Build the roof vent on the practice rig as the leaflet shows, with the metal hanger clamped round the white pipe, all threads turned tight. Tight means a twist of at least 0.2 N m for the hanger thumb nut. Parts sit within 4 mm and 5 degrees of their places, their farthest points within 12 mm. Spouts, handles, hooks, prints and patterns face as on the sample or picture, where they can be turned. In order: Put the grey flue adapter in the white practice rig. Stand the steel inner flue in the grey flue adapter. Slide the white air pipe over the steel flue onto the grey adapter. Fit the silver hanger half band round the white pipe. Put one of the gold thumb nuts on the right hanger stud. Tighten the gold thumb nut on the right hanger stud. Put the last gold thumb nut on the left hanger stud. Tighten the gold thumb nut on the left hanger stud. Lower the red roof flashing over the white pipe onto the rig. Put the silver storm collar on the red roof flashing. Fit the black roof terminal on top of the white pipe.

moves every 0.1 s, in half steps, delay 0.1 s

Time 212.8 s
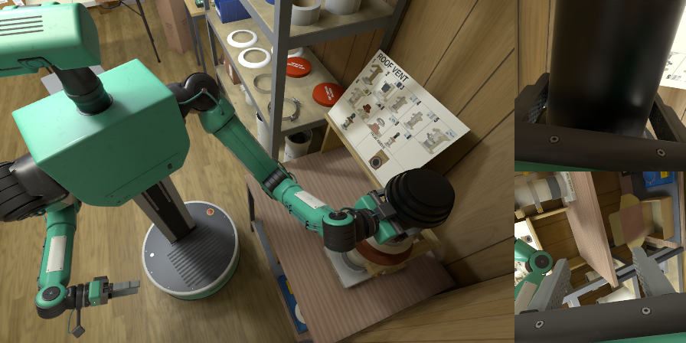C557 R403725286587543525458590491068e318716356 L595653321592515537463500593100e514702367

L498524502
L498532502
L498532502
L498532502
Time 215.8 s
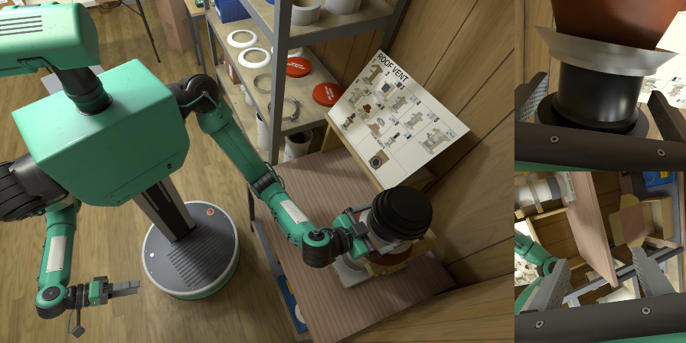C557 R402726285587543525458590491068e318716356 L584672317592515537463500593110e504711372

L430484476
L430482476498500498500e462506466
L440484480496498498500e450510462
L456488486e458508468
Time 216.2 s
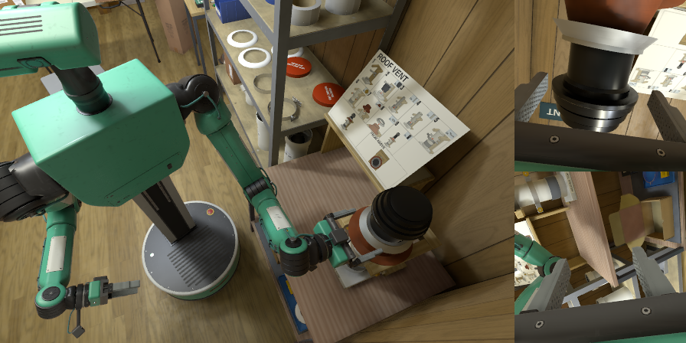C557 R403725285587543525458590491068e318716356 L570670311592515536463501593110e498713366

L476492492
hold
hold
hold
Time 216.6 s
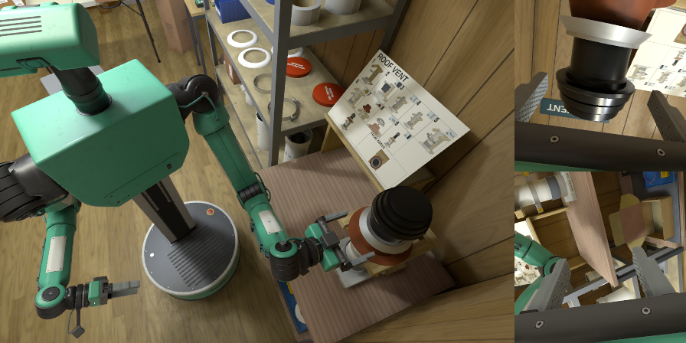C557 R402726285587543525458590492068e318716356 L566669309592515537462502593110e492714362

hold
L498498502
hold
hold
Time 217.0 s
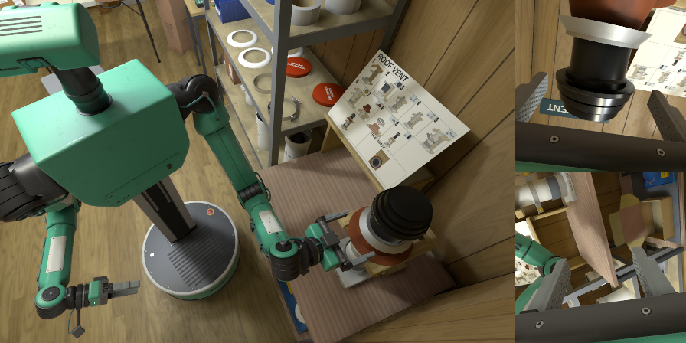C557 R402726285587543525458590491068e318716356 L566668310592515537462502593110e492714362

hold
hold
hold
hold
